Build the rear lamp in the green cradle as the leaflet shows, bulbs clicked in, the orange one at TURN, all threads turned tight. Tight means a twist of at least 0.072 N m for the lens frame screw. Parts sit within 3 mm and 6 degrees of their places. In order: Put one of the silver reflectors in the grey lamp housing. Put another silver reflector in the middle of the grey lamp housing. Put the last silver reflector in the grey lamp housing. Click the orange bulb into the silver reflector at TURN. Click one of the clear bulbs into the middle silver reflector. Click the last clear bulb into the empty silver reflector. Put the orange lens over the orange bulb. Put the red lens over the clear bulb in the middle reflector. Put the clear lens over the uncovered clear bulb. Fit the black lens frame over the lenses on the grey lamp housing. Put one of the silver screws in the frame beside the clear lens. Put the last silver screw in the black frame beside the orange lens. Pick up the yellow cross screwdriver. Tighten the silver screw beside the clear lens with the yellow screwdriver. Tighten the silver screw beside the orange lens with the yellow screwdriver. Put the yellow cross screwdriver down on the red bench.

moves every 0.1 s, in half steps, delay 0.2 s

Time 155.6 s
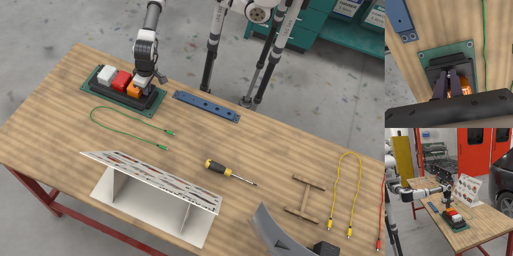C558 R479761448500600500460500408008e498697536

R501494501
R501488499
R501492499
R503502500
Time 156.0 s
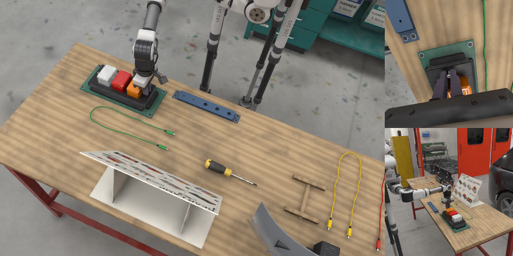C558 R479760448500600501460501408008e498697536

R501510501
R500512500
R500510500
R501508499
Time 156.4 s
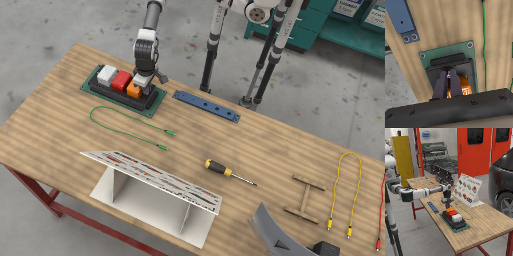C558 R479760448500600501460501408008e498697536

R500506500
R500502500
hold
hold
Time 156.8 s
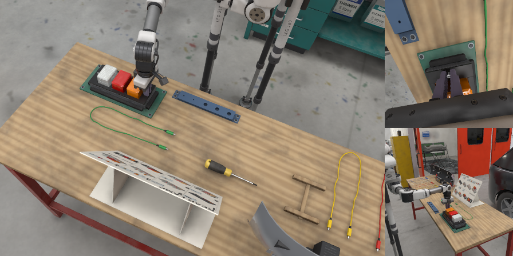C558 R479762448500600501460501408008e498697536

R500500500501500501514
hold
R500500500500500500500
hold
hold
